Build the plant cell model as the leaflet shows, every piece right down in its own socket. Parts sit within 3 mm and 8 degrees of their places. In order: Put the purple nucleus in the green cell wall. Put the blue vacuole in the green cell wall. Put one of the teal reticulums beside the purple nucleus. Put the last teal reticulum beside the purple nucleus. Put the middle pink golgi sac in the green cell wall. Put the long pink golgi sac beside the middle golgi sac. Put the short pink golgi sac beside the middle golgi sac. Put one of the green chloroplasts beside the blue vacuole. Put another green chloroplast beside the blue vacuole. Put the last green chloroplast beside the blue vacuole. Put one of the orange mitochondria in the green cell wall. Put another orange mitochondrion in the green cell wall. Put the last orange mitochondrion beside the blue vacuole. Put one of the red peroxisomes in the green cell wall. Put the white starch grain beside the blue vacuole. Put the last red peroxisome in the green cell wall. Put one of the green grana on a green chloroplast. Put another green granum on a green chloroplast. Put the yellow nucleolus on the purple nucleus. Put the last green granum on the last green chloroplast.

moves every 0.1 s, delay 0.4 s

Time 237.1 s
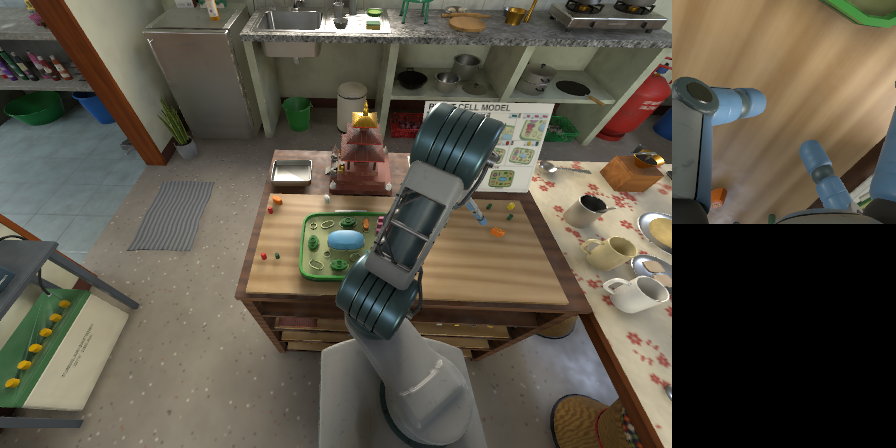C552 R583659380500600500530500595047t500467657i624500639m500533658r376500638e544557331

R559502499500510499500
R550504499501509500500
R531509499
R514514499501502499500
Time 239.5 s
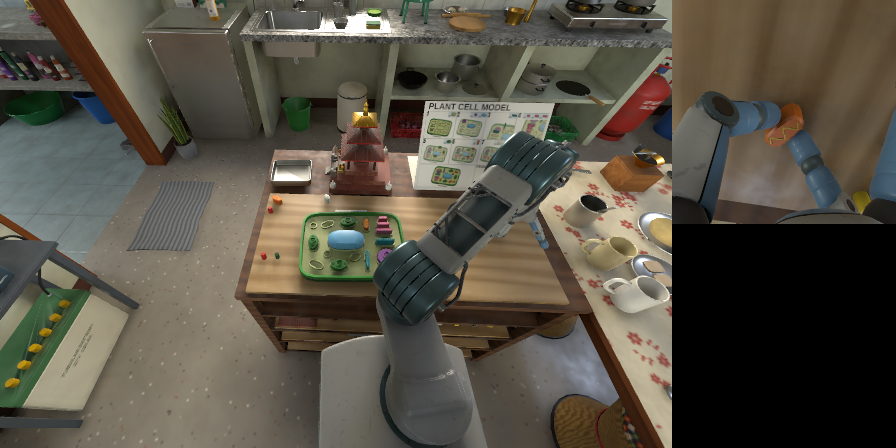C552 R632673378500600500557500582016t500483658i624500638m500518658r376500638e580575339

R500498500i495500504r505500504
R500489500i493500505r507500505
R498478499
R488467497i494500504r506500504
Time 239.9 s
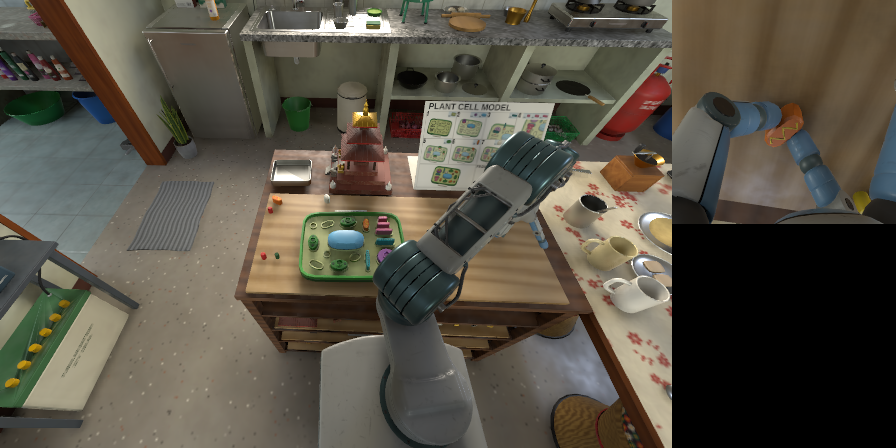C552 R632673378500600500557500582014t500484658i622500640m500517658r378500640e580575339

R475462495
R459469492499499500500
R447482488499498501500e456478485
R440493487499498501500e453481484
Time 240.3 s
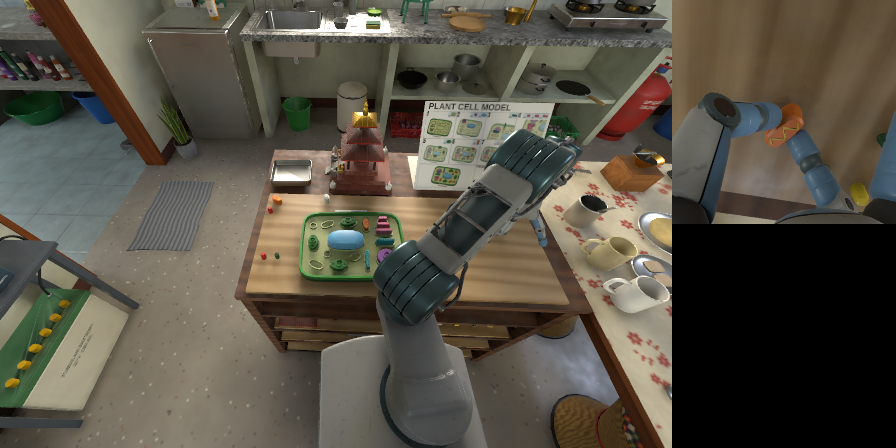C552 R631669378500600500557500582014t500484657i615500645m500517658r385500645e579572338

R438498486499498500500e454482484
R439500487499498500500e455482482
R439500487500498501500e457486480
R439499487500498501500
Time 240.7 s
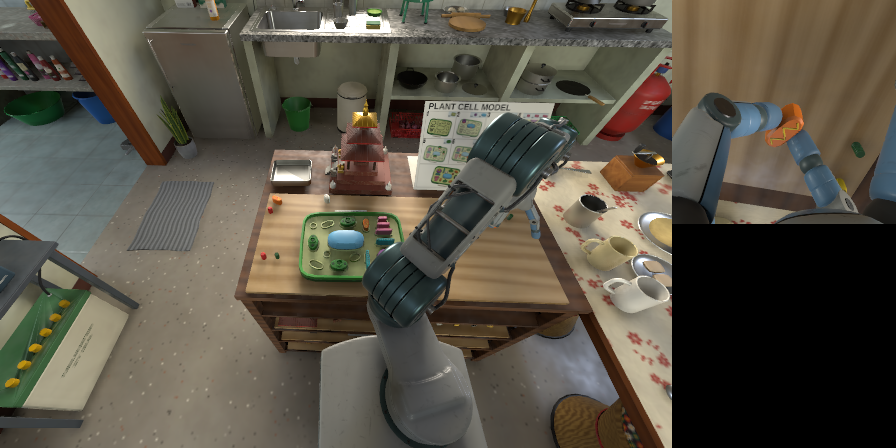C552 R616656375500600500556500583014t500484657i612500647m500517658r388500647e564562333

R439500487499498500500
R439500487499498500500
R439500487499498501500
R439499487500498501500
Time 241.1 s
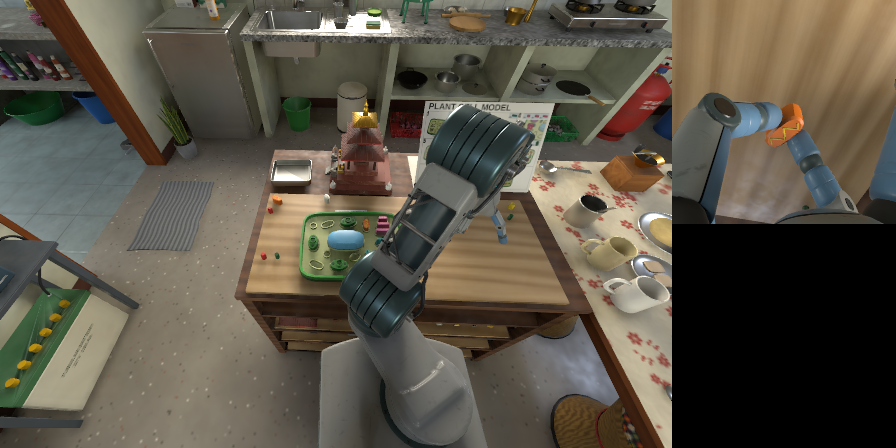C552 R590656370500600500553499584014t500484657i612500647m500517658r388500647e545555325

R439500487500498501500
R439500487499498501500
R439500487499498500500
R439500487500498500500
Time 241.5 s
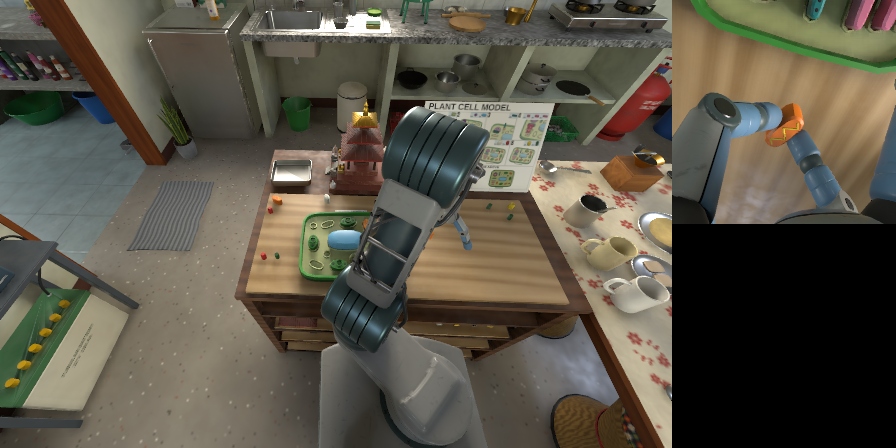C552 R564656365501600500551499586014t500484657i612500647m500517658r388500647e528550316

R439500487500498501500
R439500487500498501500
R439500487499498501500
R439500487499497501500
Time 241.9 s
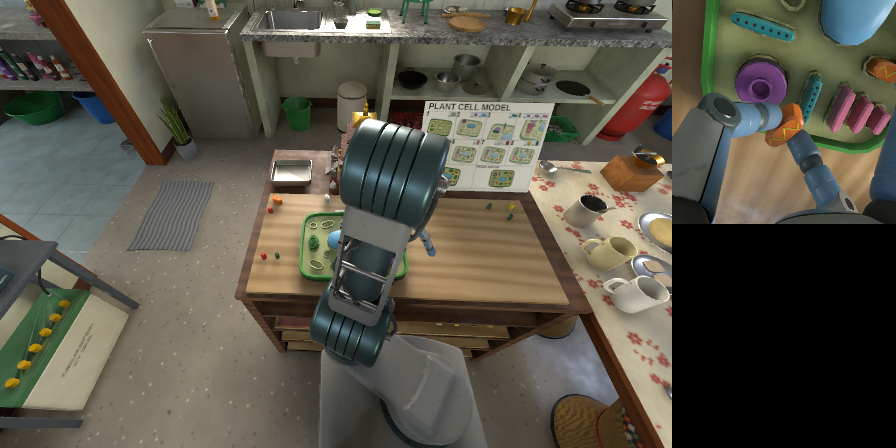C552 R537656360501600500549500587014t500484657i612500647m500517658r388500647e514547307

R441501488
R449508489500498500500
R459516491
R476521495500499501500e488507507
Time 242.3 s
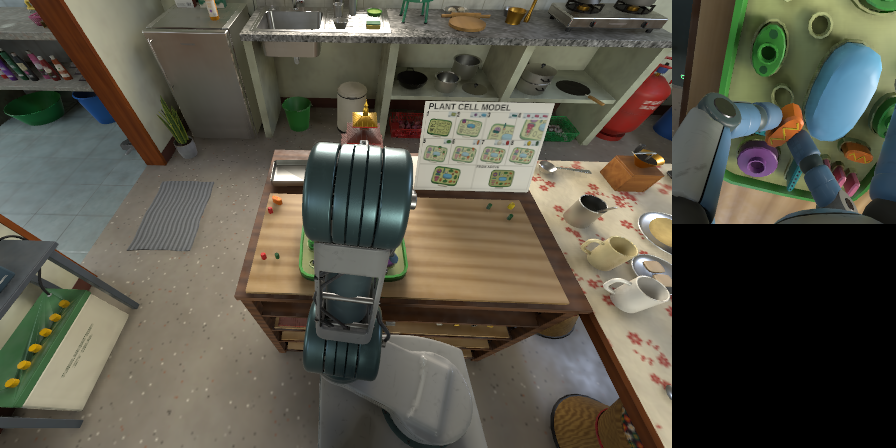C552 R511656354501600500547500588014t500484657i612500647m500517658r388500647e505546298

R490519498
R498511499
R501504501
hold
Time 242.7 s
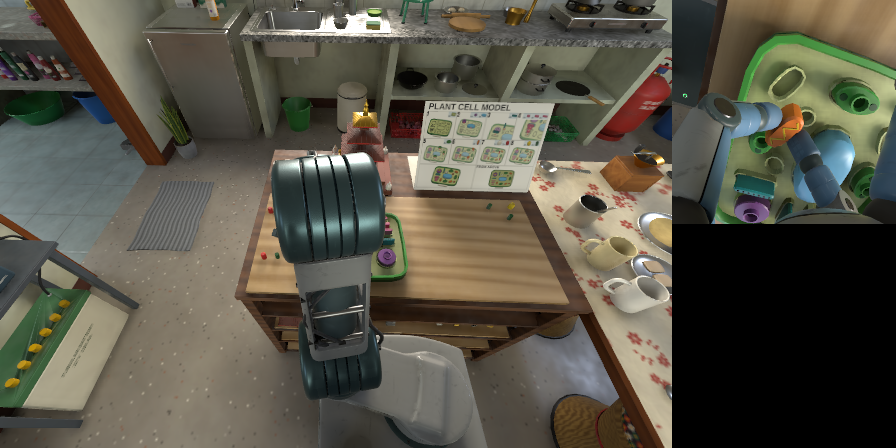C552 R490659350501600500544500590014t500484657i612500647m500517658r388500647e498547296

hold
R500502500501500500500
R499504499502500500500
R499505499
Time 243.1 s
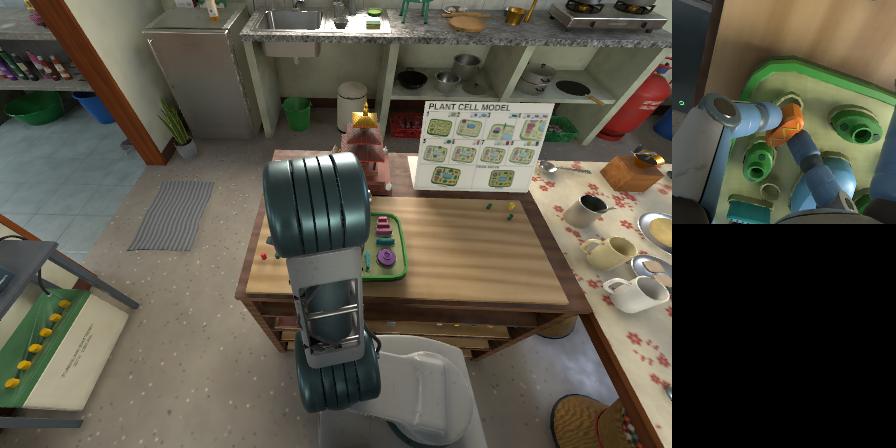C552 R487665350500600499544500590014t500484657i612500647m500517658r388500647e496549299

R500505500
R500506501
R500505500
R500505499
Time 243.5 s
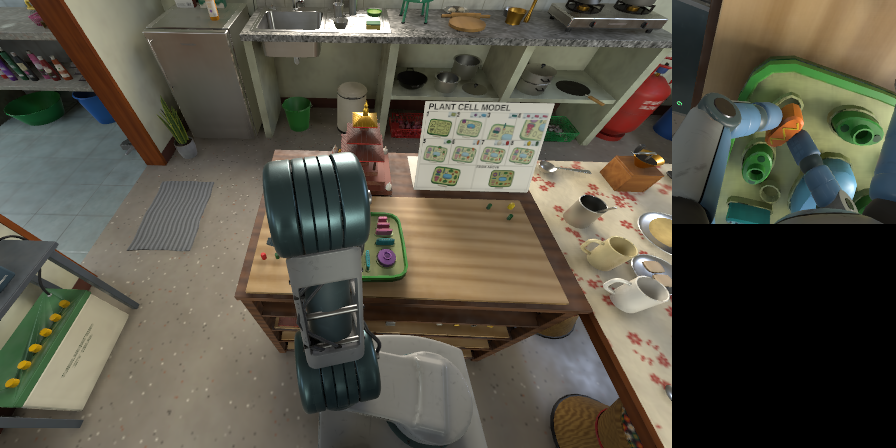C552 R487666350500600501544499590014t500484657i612500647m500517658r388500647e495549299

R500505500
hold
hold
R500500500
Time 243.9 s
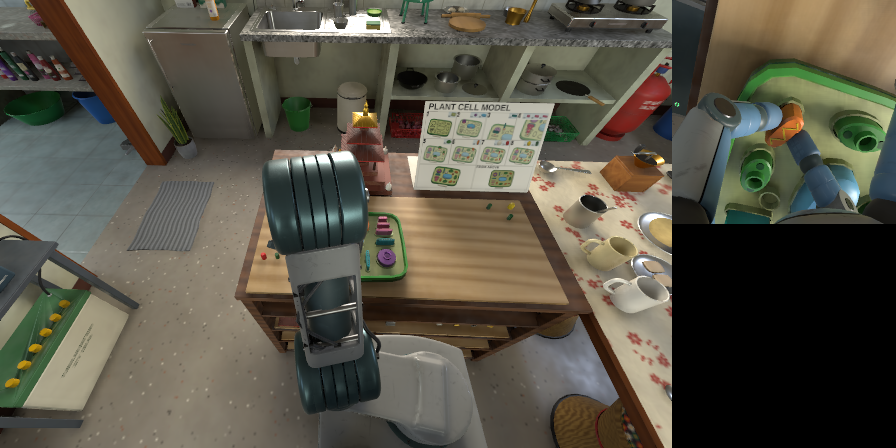C552 R487668350500600501544499590014t500484657i612500647m500517658r388500647e495550300

hold
Rt500503499m500494497
Rt500501500m500498499
R500500500500499500500t500499500m500501500
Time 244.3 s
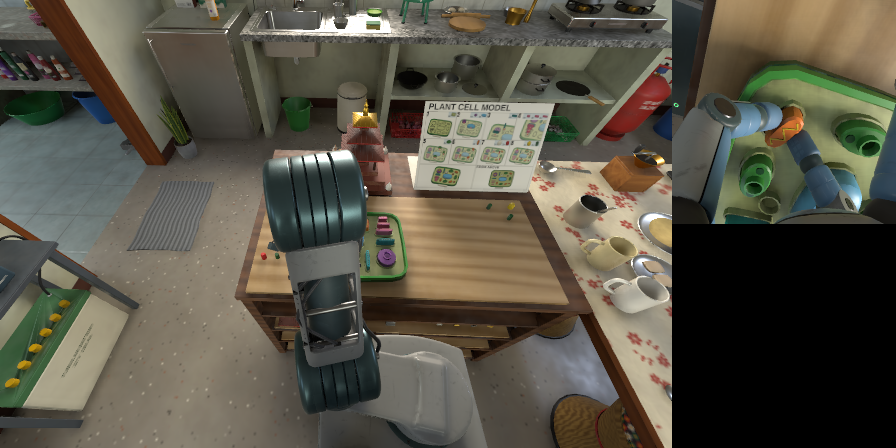C552 R487669350500600501544499590014t500484657i612500647m500517658r388500647e495551301

Rt500497500m500504500
Rt500495500m500505500
R500498500t500493499i506500496m500506499r494500496
R500495500t500496500i508500494m500503500r492500495
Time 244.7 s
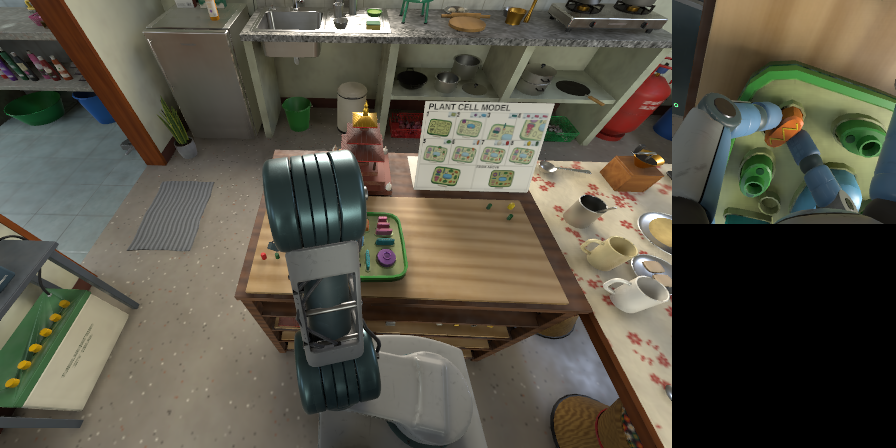C552 R486669350500600501544499590014t500484658i612500647m500517658r388500647e495551301

R500488500i510500493r492500494
R501482500500501500500i507500494r493500494
R501486500i505500496
Rr497500497
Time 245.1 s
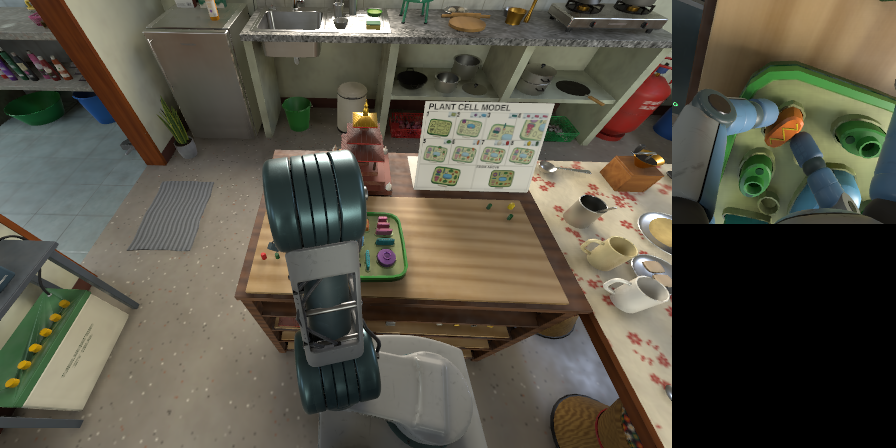C552 R486669349500600501543499590024t500479658i613500647m500522658r387500647e495550301

Ri501500499r498500498
R500500500
R499499500t500495500m500505500
R497495504t500491500m500509500
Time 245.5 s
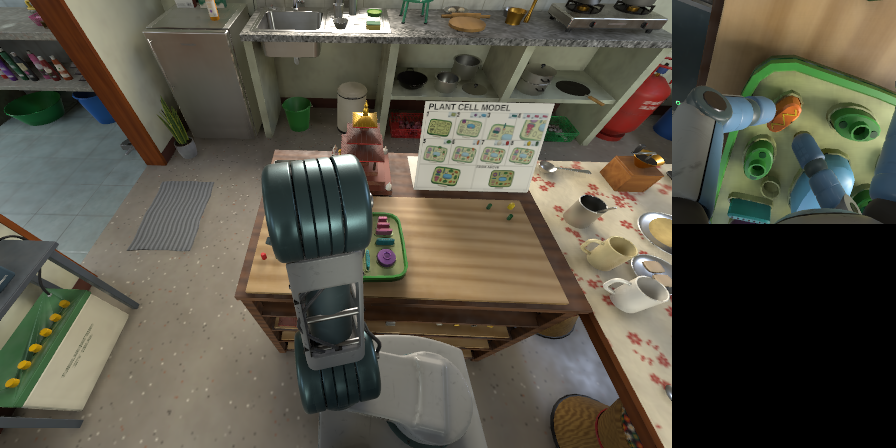C552 R487664350500600502544499590027t500477658i623500639m500523658r378500640e496549297

R494492511500501500500
R487494524500502500500
R479498538500503500500
R474500547499504500500
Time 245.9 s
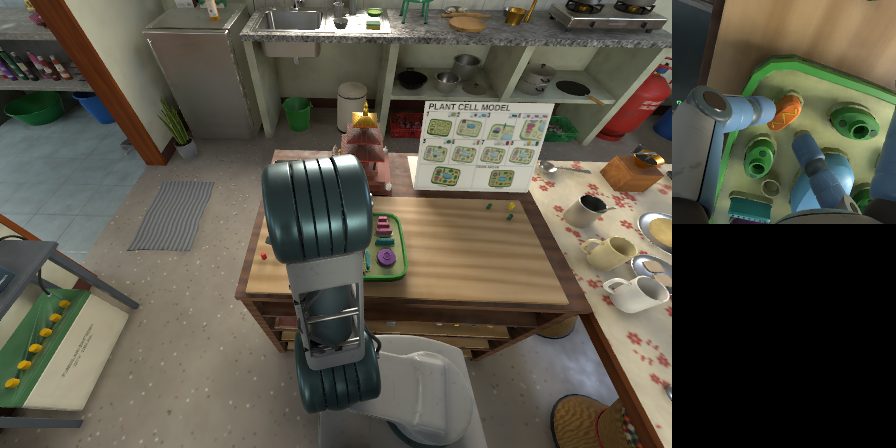C552 R486663350500600501544499590028t500476658i624500639m500524658r376500638e496549297

R472500551500505500500
R471500552500505501500
R470500552500505501500
R471500552500504501500
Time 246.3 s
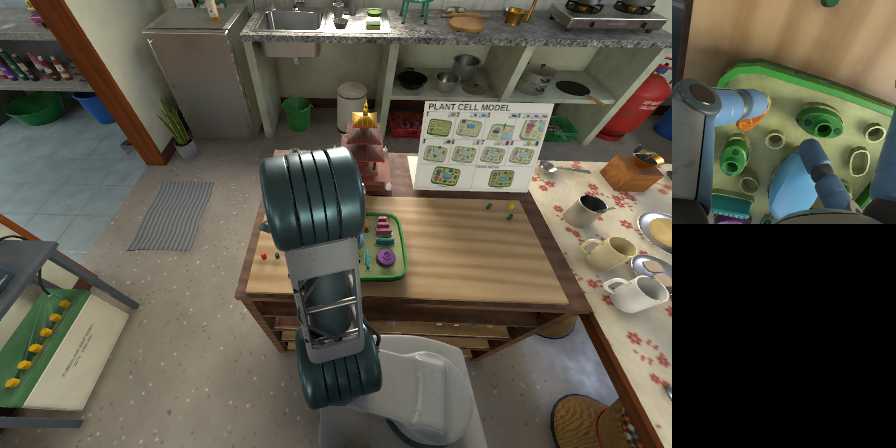C552 R481661359501600501546499589044t500468658i624500639m500532658r376500638e494551304

R471500552501504501500
R471500552501505501500
R471500551501505501500
R475501545501504501500
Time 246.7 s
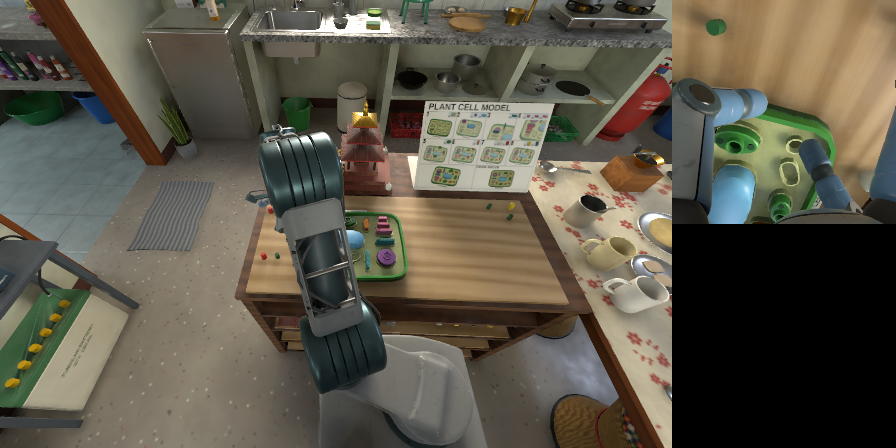C552 R470661381501600500553500585045t500468658i624500639m500532658r376500638e489560322

R479501538501503501500
R486503526
R492506515
R497504507
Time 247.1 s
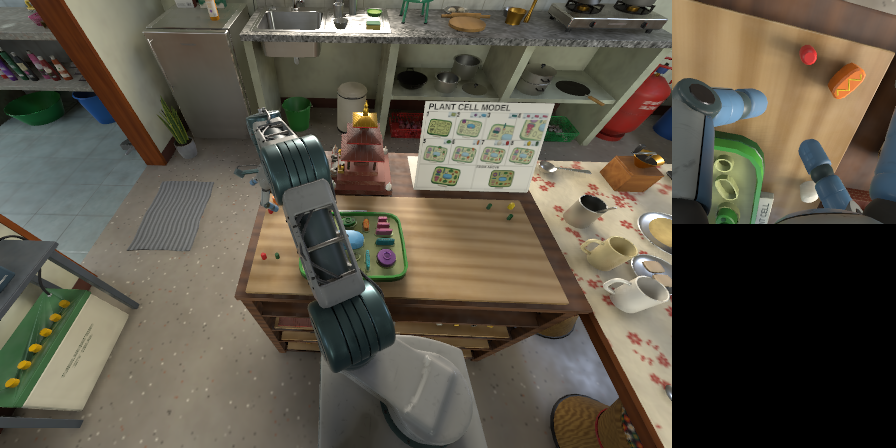C552 R458661403501600499558500581045t500468658i624500639m500532658r376500638e484575340

R499501502500500501500
R500500501
hold
hold
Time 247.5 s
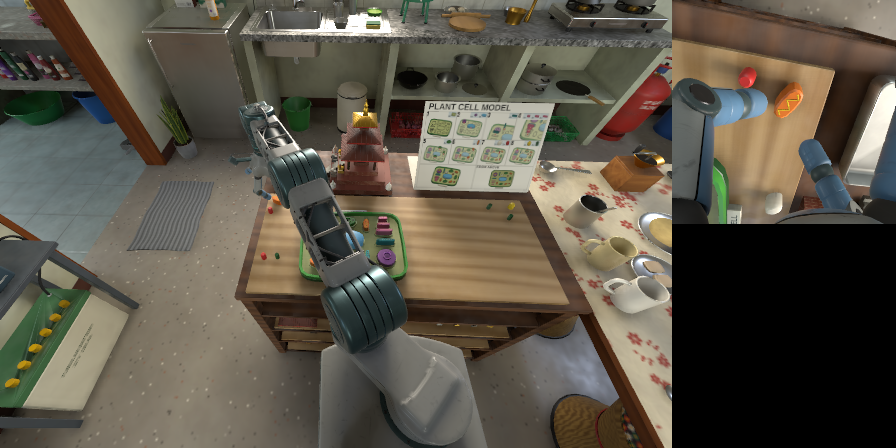C552 R451662414501600500561500579045t500468658i624500639m500532658r376500638e483590350

R500507500t500506500m500493500
R499515500500499500500
R499520500t500506499m500494499
R500520500t500504498i499500501m500494497r501500501
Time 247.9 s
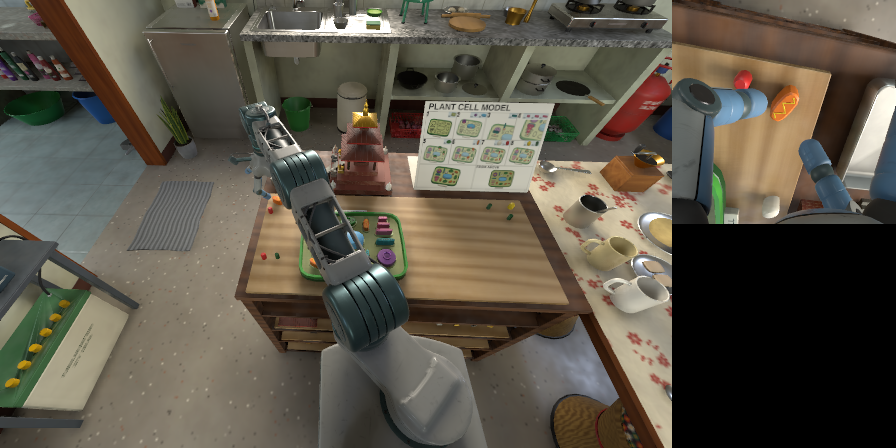C552 R451663415500600500561500579045t500468658i624500639m500532658r376500638e484591351

R501515500t500501500i501500499m500499500r500500499
R500510500
R500504500i501500499m500501501r499500499
R500501500
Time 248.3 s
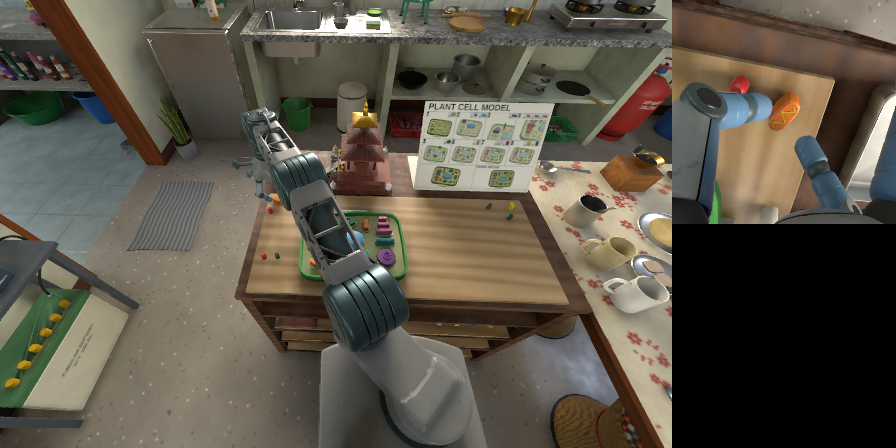C552 R451668415500600499560500580033t500474658i624500639m500526658r376500638e483593352

hold
hold
Rt500506500m500495500
hold
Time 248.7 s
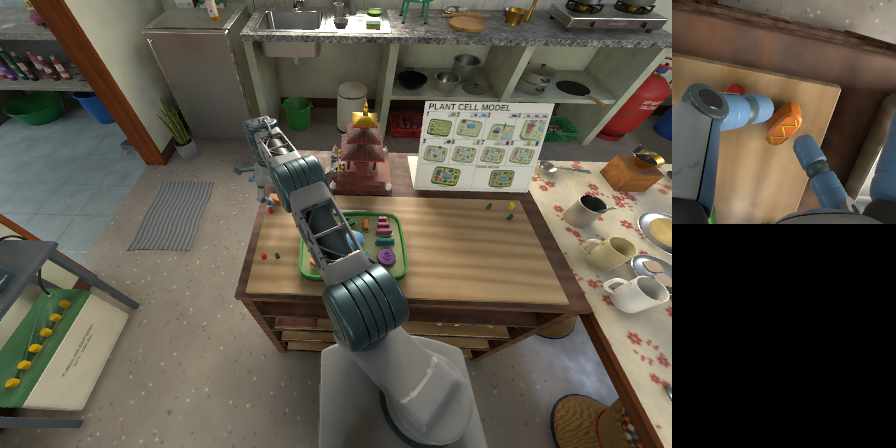C552 R451673415500600499560500580031t500475658i624500638m500525658r376500638e483595352

Rt500506500m500495500
Rt500506500m500495500
Rt500506500m500495500
Rt500506500m500495500
Rt500502499m500498499
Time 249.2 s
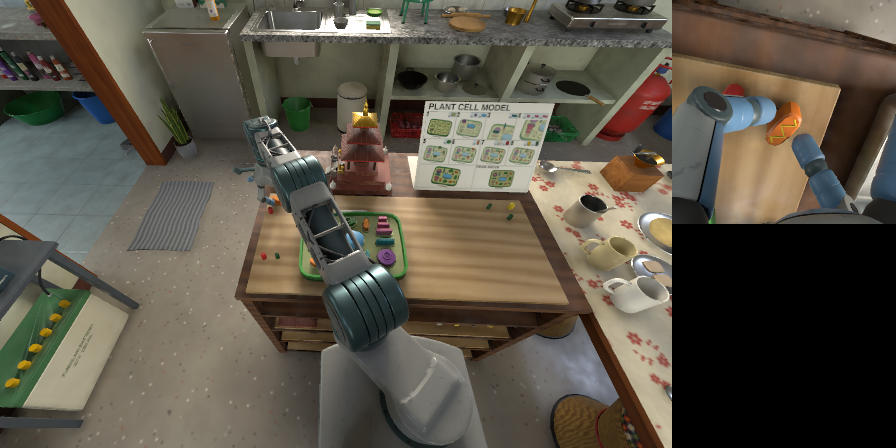C552 R451673415500600500560500580024t500479658i624500638m500522658r376500638e483595352

Rt500503498i497500503m500494497r504500503
Ri495500504r506500506
Rt500505498i494500505m500492497r507500506
Ri495500504m500493497r506500505
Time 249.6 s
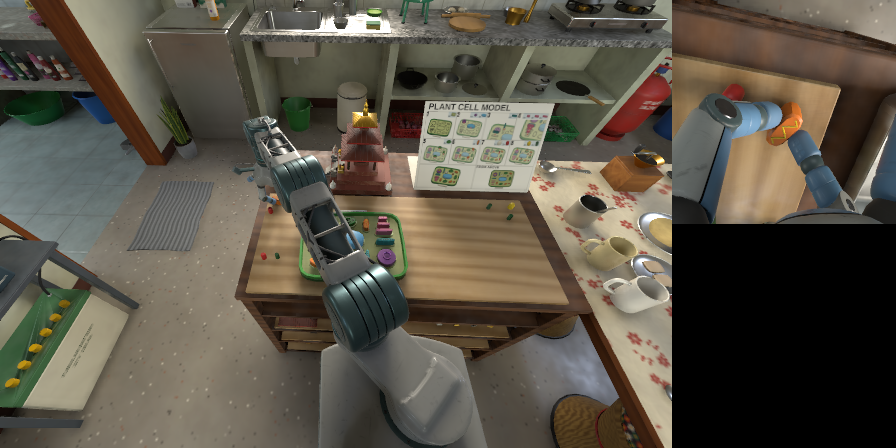C552 R451673415500600500560500580015t500484658i624500638m500518658r376500638e483595352

Ri493500505
Ri493500505r504500503
R500498500r504500503
R500491500e500498497
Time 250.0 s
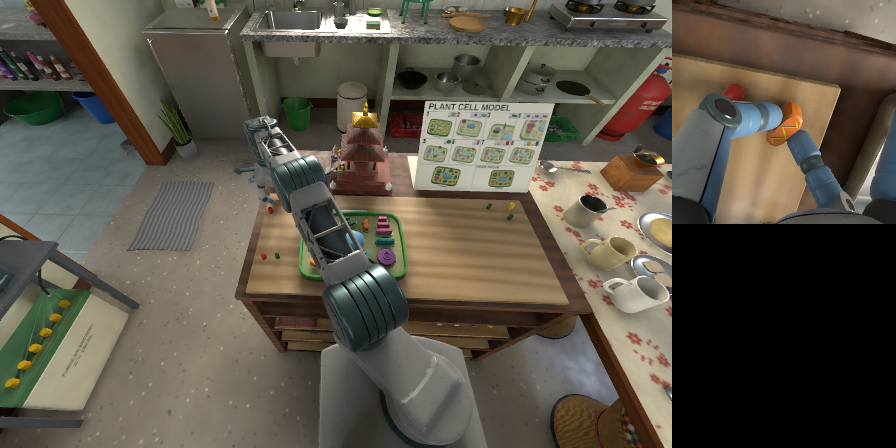C552 R451673415500600500560500580014t500484658i620500642m500518658r380500642e483595352

R502482499500499500500e500493495
R511474493500493500500
R522471486500487500500r502500501
R536480478500479500500
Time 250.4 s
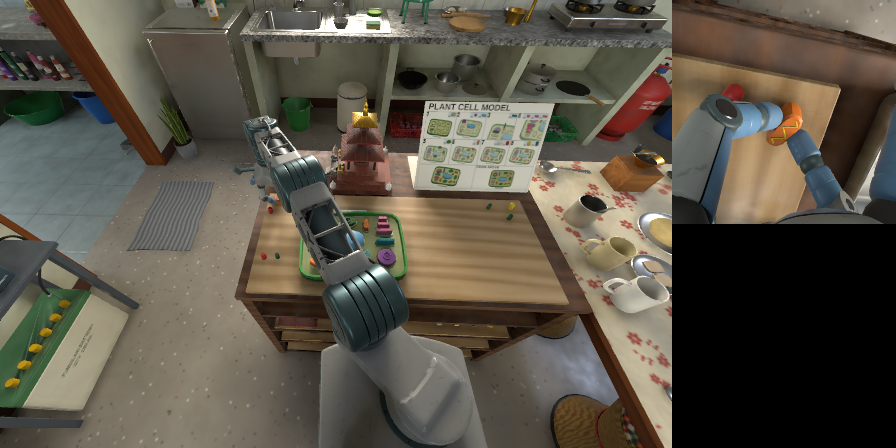C552 R451673415500600500560500580014t500485658i613500647m500518658r385500646e483595352

R545492472500473499500
R549499468500470499500
R549499467500470499500
R550499468499470499500
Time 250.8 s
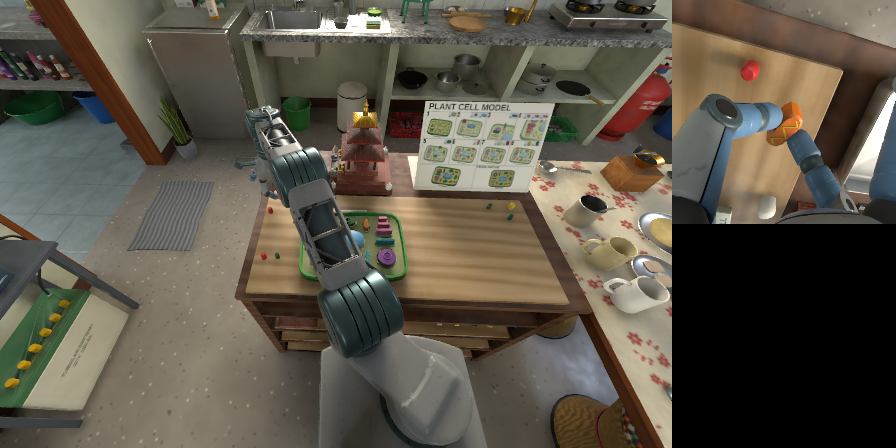C552 R455663412500600500552500585014t500485658i612500647m500518658r387500647e485585348

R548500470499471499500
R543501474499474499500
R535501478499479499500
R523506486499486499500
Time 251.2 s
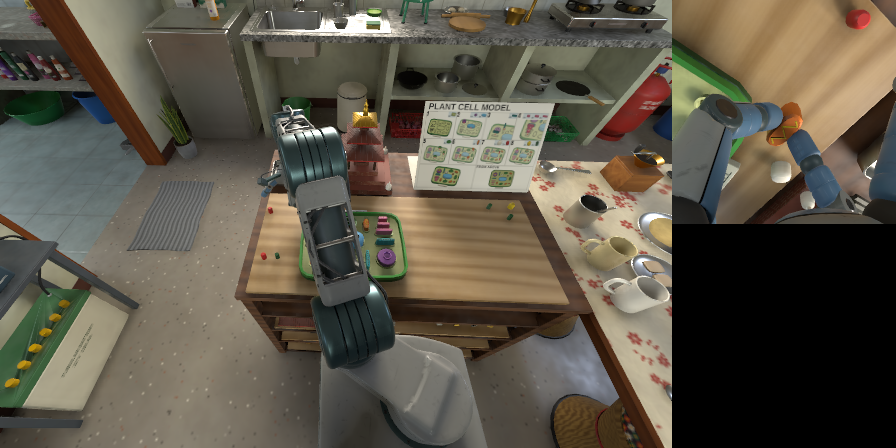C552 R475661400499600501513499599014t500485658i612500647m500518658r389500648e493566335

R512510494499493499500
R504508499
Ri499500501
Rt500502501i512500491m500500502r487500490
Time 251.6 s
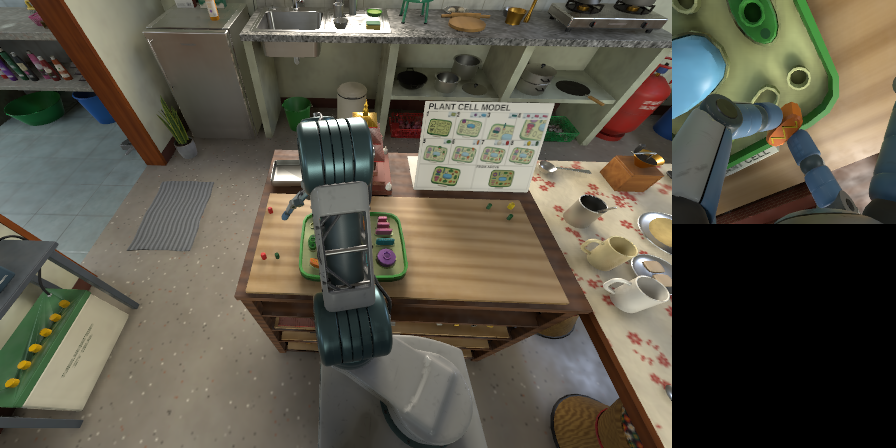C552 R492661388499600501475499597014t500485658i612500647m500518658r389500648e501557327

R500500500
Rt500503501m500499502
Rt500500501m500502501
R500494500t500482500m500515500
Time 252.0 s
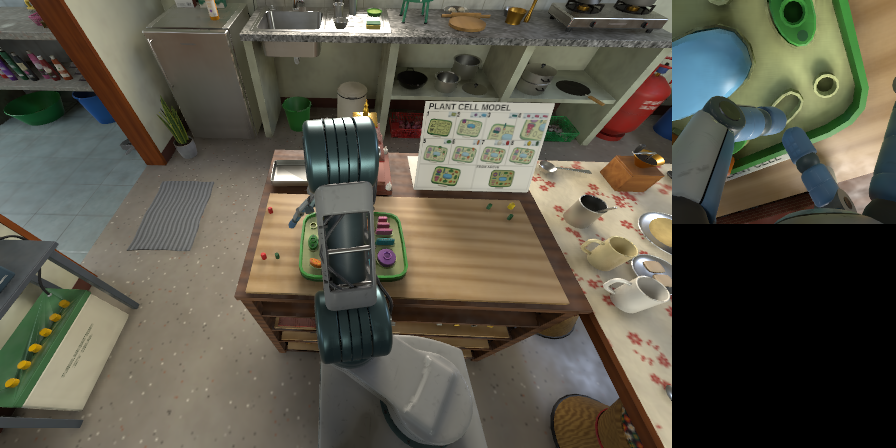C552 R495664386500600500469500595003t500489656i612500648m500511655r389500648e502557327

R500486500t500468501m500527500
R500477500t500466500m500532500
R500472500t500477499m500524500
R500473500t500489499
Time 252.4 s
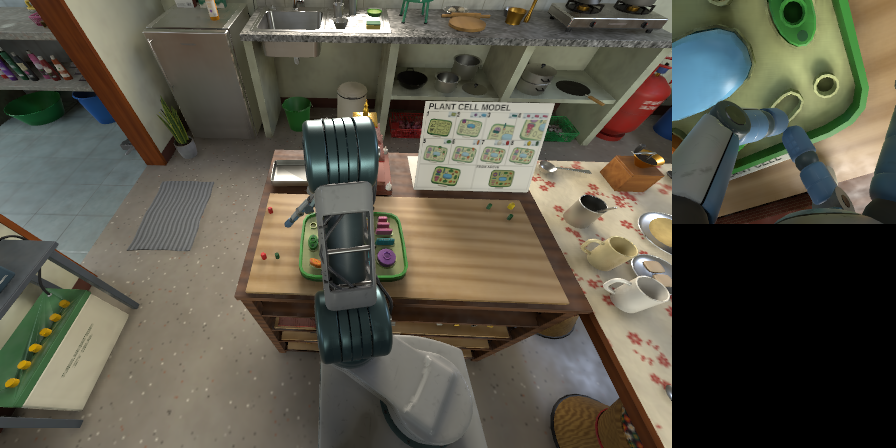C552 R495664386500600500469500595001t500491657i623500639m500511657r377500639e502557328

R500479500
R501489500500500500500
R501496500
hold
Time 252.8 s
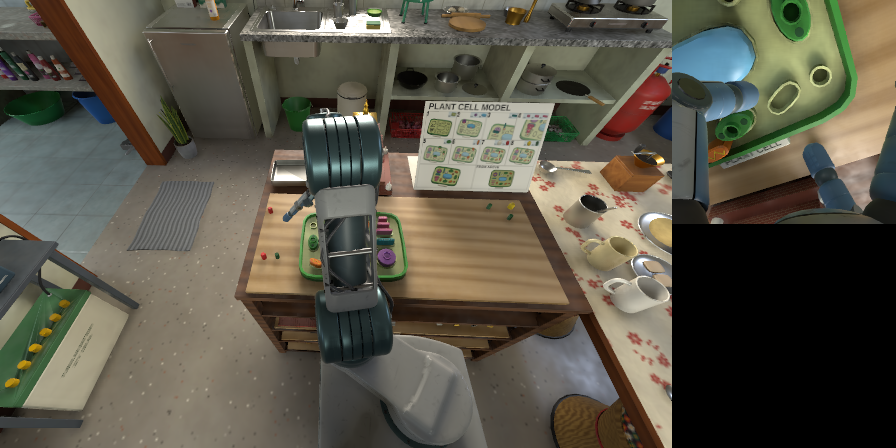C552 R495655386500600500469500595065t500457658i624500639m500541658r376500638e503554324

hold
R510500503501503500500t500502500m500497500
R522500506501506500500t500512500m500488500
R538500509502510501500m500488500
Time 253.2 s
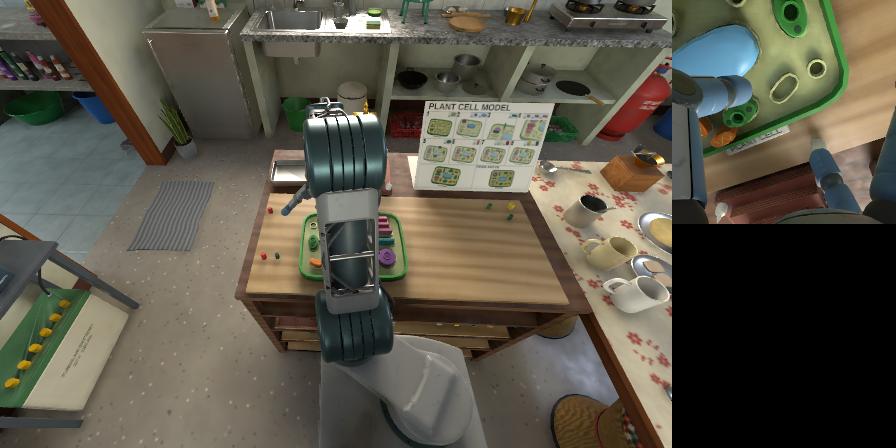C552 R495650386500600500469500595074t500453657i624500639m500547658r376500638e503553321

R548502512503512501500t500512500m500488500
R548509511503512501500t500503499i499500500m500495499r501500501
R539517509502510500500t500504500i500500499m500496500r500500499
R522520506501506500500t500503499i499500501m500496499r501500501
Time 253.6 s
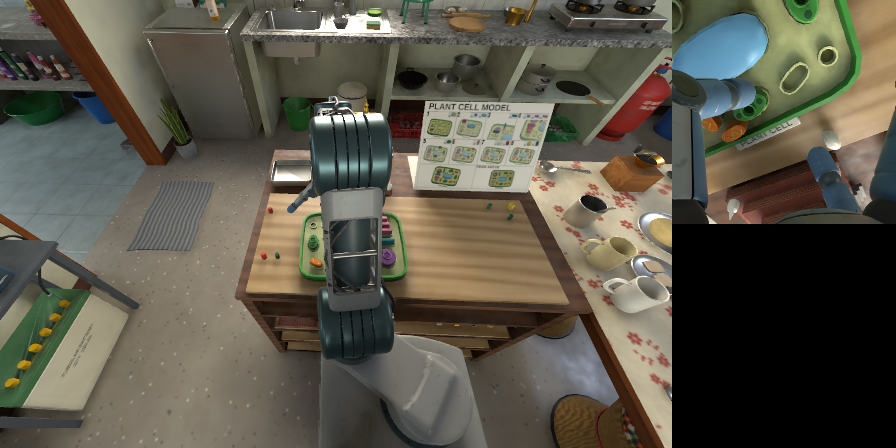C552 R502650388500600501475499597062t500459658i624500638m500541658r376500638e505553322

R508519502t500502500i501500499m500499500r499500499
R502512500t500502500i499500501m500495499r501500501
Rt500499500i501500499m500500501r499500499
Rt500500501
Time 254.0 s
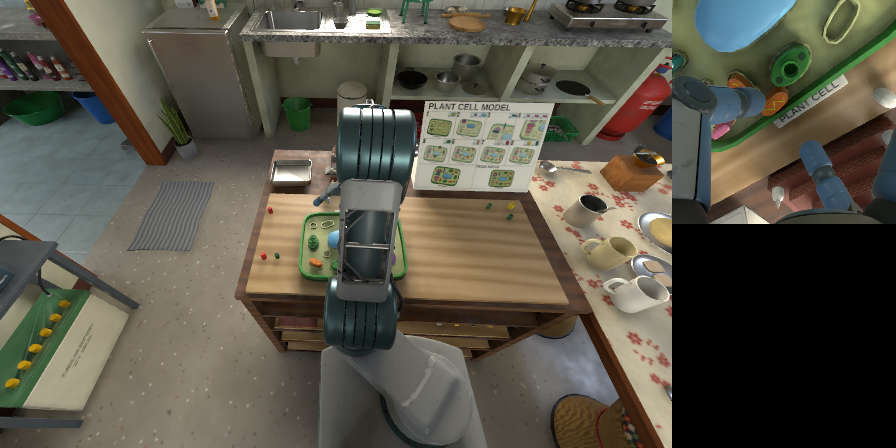C552 R520655392500600505491495599047t500467657i623500639m500533657r376500638e513553326

Ri501500499m500502501
R499501500t500504500m500495500
R499507500t500505500
R499514499t500505500m500494500
R500519499t500505500m500495500
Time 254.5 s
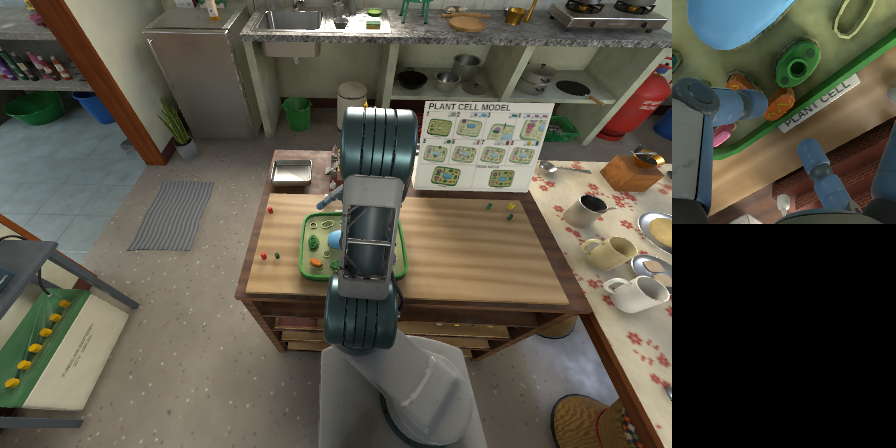C552 R521659392499600505491495599043t500468657i624500638m500531658r376500638e514555328

R500520500t500505500m500495500
R500515500t500505500m500495500
R500509500t500505500m500495500
R500504500t500505500m500495500
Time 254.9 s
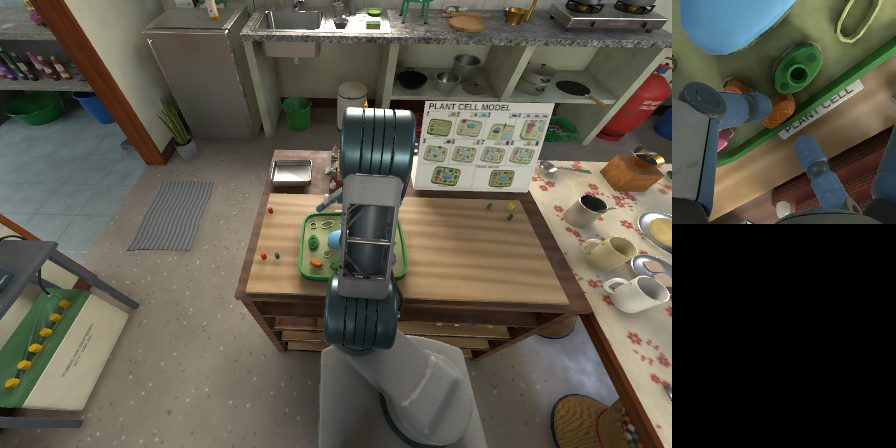C552 R520663392500600505491495599033t500473658i624500638m500526658r376500638e514555330

Rt500505500m500495500
Rt500505500m500495500
Rt500505500m500495500
Rt500502499m500497499
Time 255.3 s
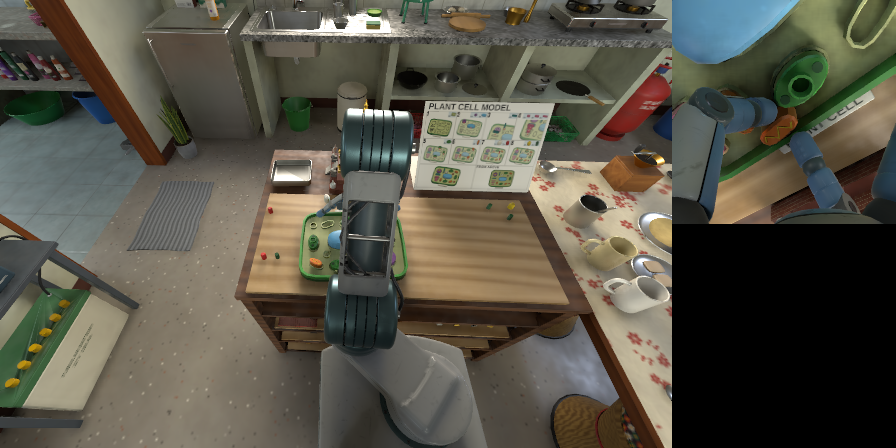C552 R520668392500600505491495599021t500480658i624500638m500520658r376500638e515558333

Rt500503498i496500504m500495497r503500502
Ri494500505r505500504
Rt500505498i493500506m500492497r506500505
R500499500500499500500r506500505
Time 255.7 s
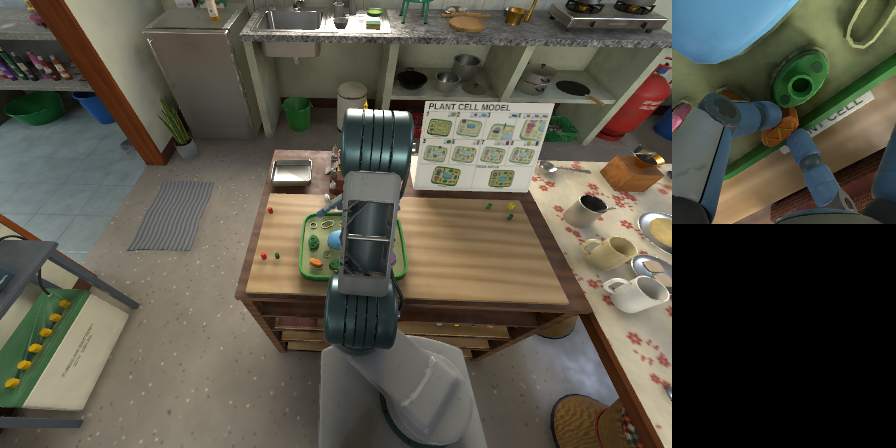C552 R520668392500600505491495599014t500484658i624500638m500517659r376500638e515558333

R500492499i494500505r505500504
R497482499500499500500i495500504m500493497r506500504
R486473496500495500500r505500504e490492483
R472471493500490500500i500500499r504500503e484492479
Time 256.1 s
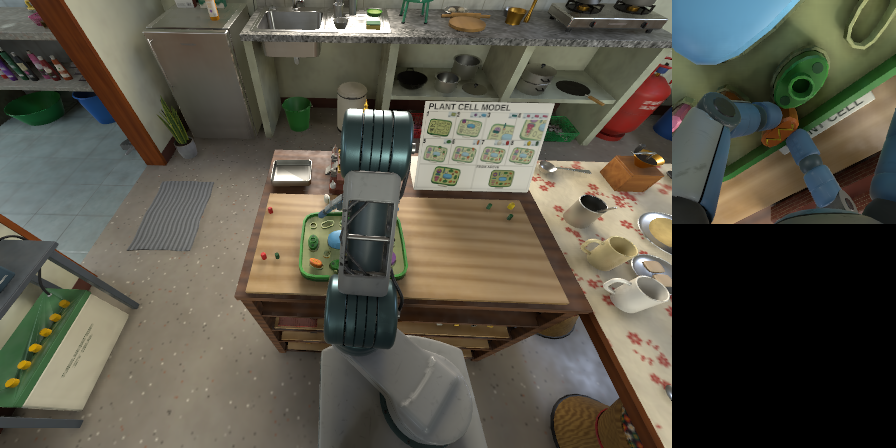C552 R520668392500600505491495599013t500484657i618500643m500516658r381500642e515558333

R457479489500486500500i501500499
R451491488500483500500i499500500
R455505489499484500500
R466515491500488500500
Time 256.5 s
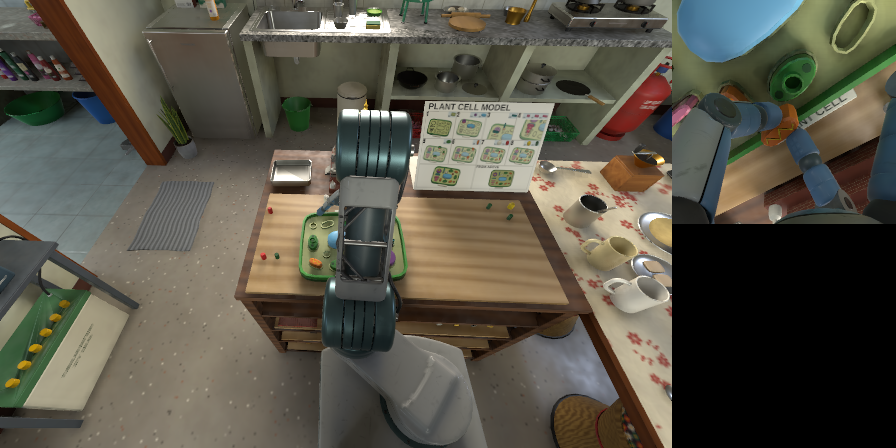C552 R516660391499600505486495599013t500484658i613500647m500516658r387500647e513556329

R481519496500493500500
R492517498
R499509500
R500503499
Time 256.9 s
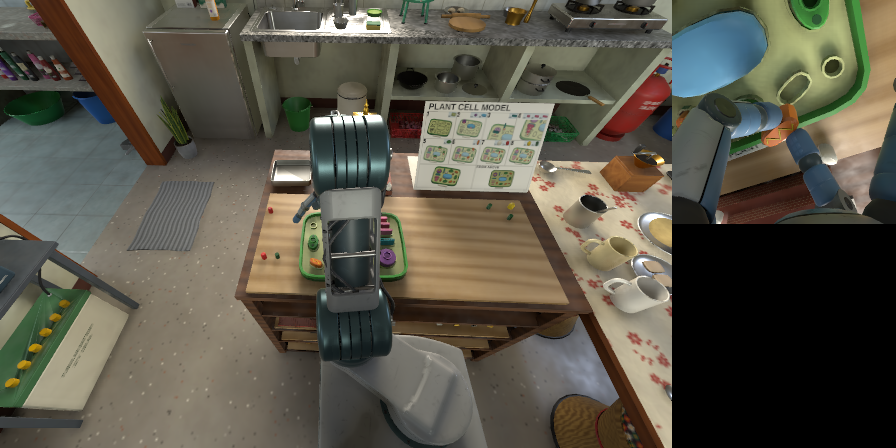C552 R498658386498600505464495593013t500484658i612500647m500516658r388500648e505554323

hold
hold
R500502501501500501500
R500504501
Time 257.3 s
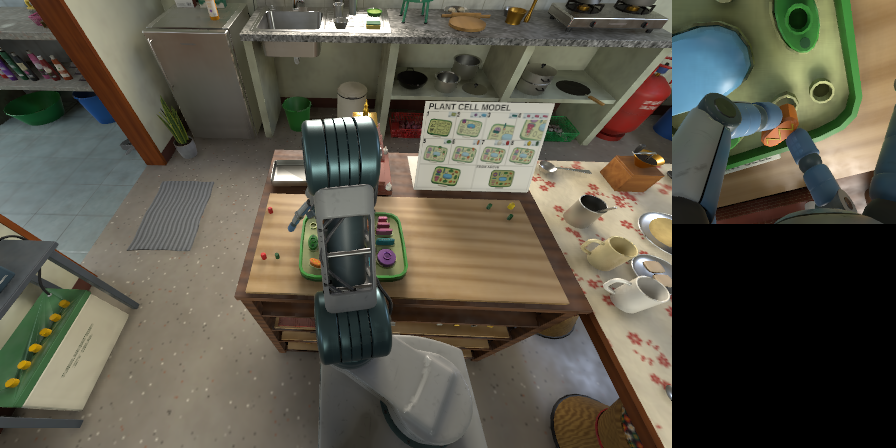C552 R494664385498600504460495592013t500484658i612500647m500516658r388500648e502556325

R500506500
R500506500
R500506500
R501505499
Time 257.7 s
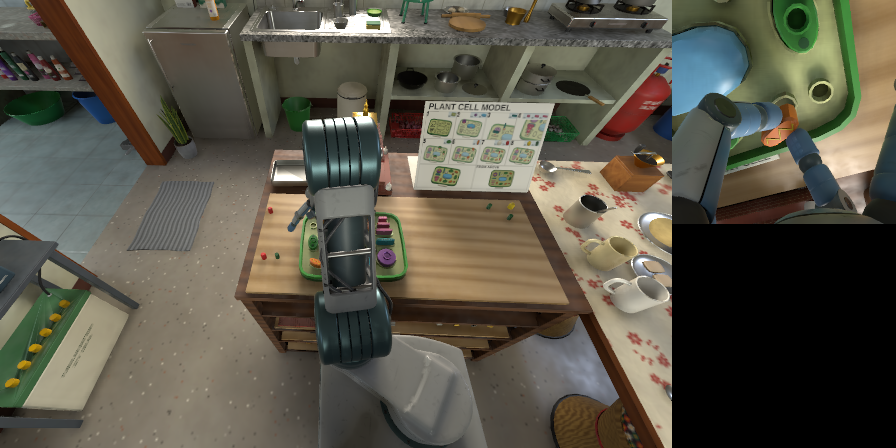C552 R494665386497600505460494591013t500484658i612500647m500516658r388500648e502556325

R501505500
R500505500
hold
R500501500
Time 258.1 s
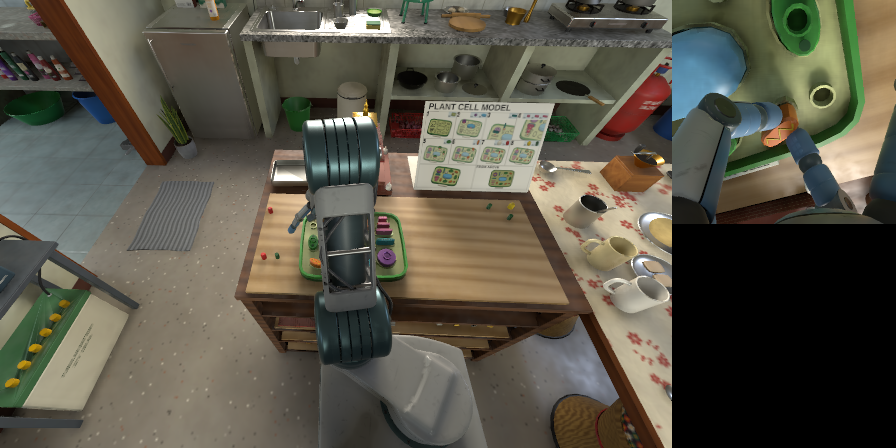C552 R494667386497600505460494592013t500484658i612500647m500516658r388500648e502556326

hold
hold
R500501500500499500500t500503499i500500501m500494497
Rt500501500i500500501m500498499
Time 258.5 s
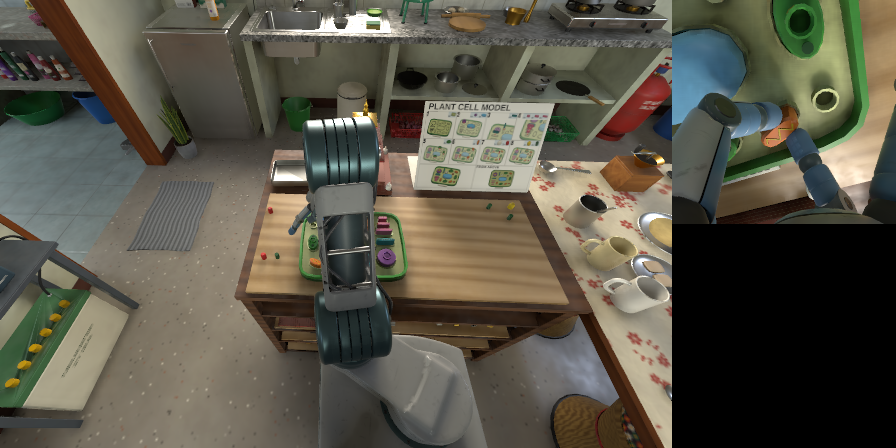C552 R494668386497600506460494592013t500484658i612500647m500516658r388500648e502557327

R500500500t500499500i499500500m500501500
Rt500497500i502500498m500503500
R500499500t500495500i503500497m500505500
R500496500t500493499i506500495m500507499r494500496
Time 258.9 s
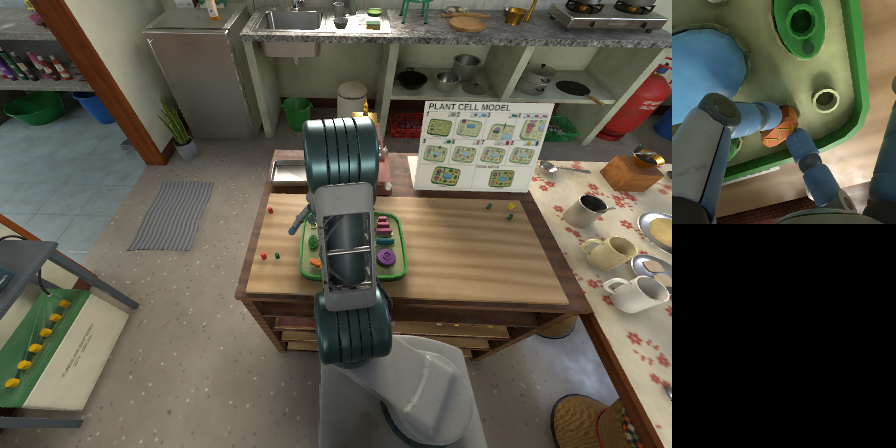C552 R494669386497600506459494591013t500484658i612500647m500516658r388500648e502557327

R500487500t500496499i507500494m500505499r491500493
R500481500i507500495m500502500r491500492
R500486500r493500494
R500495500500501500500i504500497
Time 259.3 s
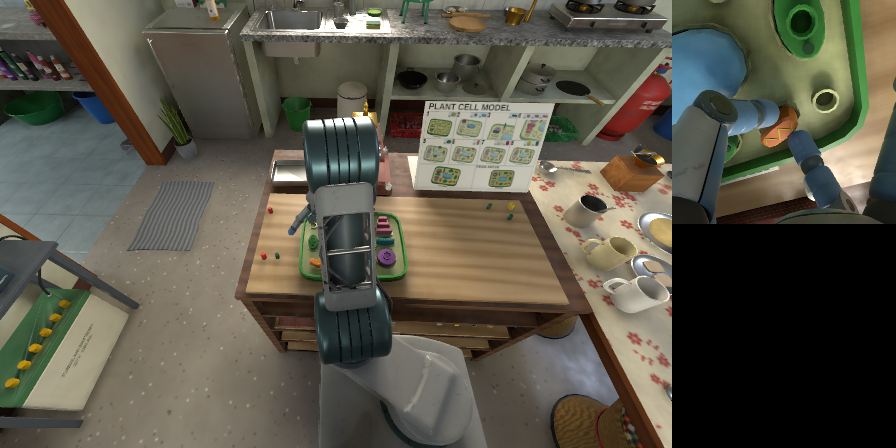C552 R494668385497600505459494591020t500480658i614500646m500520658r388500648e502557327

Ri503500498r497500498
hold
R499500500t500494500m500506499
R492500504t500492500m500508499
